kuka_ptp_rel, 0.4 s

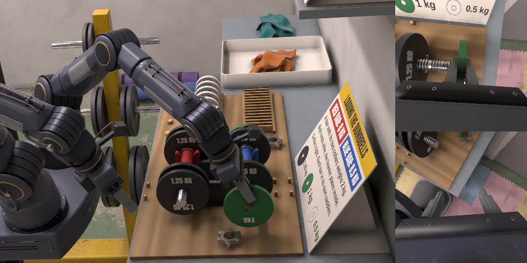R joints 5 -17 -17 121 -1 54 -60, 328 -320 1072, 36 25 -90, 57 -82 -1, 69. L joints -45 69 -9 53 -29 55 54, 596 -172 966, 43 1 -90, 1 -100 0, 13. Torso joints 518. Base. Camera 607 -1432 1853, -8 87 -49, 100 6 -7

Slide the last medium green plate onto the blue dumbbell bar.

L: PTP_REL {A1 -0.01, A2 -1.21, A3 0.10, A4 2.05, A5 -0.06, A6 -1.41, A7 0.06}
L: GRIP(6.8)
